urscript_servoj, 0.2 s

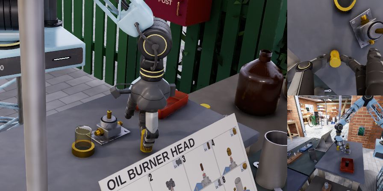R joints 20 41 52 116 -43 46 -101, 593 206 56, -4 2 -100, -93 37 5, 24, tips 0 -25 175, 30 108 170, 0 22 177, -30 108 169. Torso joints 487. Camera 1458 -407 688, -74 51 -44, 54 84 7
servoj([0.3507, 0.7242, 0.9038, 2.0245, -0.7423, 0.8033, -1.7663])
rq_move(215)
set_thumb([0.000, -0.025, 0.175])
set_index([0.030, 0.108, 0.170])
set_middle([0.000, 0.022, 0.177])
set_ring([-0.030, 0.108, 0.169])
set_torso([0.487])

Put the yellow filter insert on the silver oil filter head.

servoj([0.3929, 0.7033, 0.9670, 2.0169, -0.7264, 0.8560, -1.8868])
rq_move(240)
set_thumb([0.000, 0.003, 0.162])
set_middle([0.000, -0.020, 0.154])
set_ring([-0.030, 0.100, 0.174])
